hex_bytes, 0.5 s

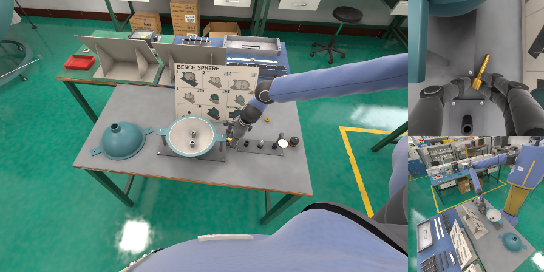R 131 845 565, -23 96 14, 14 -11 98, 20, tips 0 -22 177, 15 20 179, -15 20 178. Head -13 55. Camera 871, 0 82 57, 100 0 0

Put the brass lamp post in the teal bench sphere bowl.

801800800800800800FD48008397E98007D47ED8007DF7FA800800
